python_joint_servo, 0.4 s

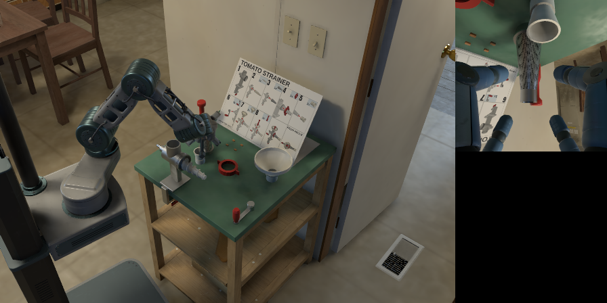R joints -44 89 32 118 -56 25 -116, 571 89 930, 44 62 -65, -31 78 54, 86, tips 0 -53 157, 53 0 157, 0 52 157, -52 0 157. Torso joints 587. Base. Camera -181 -1088 2031, 45 61 -66, 81 -59 0
arm.servo_j([-0.761, 1.546, 0.559, 2.063, -0.985, 0.443, -2.029])
arm.gripper.move(0.086)
arm.move_thumb(0.000, -0.053, 0.157)
arm.move_index(0.053, 0.000, 0.157)
arm.move_middle(0.000, 0.052, 0.157)
arm.move_ring(-0.052, 0.000, 0.157)
torso.move(0.587)
base.move(0.000, 0.000, 0.000)

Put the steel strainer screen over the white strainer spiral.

arm.servo_j([-0.734, 1.532, 0.606, 2.034, -0.993, 0.476, -2.075])
arm.gripper.move(0.087)
arm.move_thumb(0.000, -0.052, 0.157)
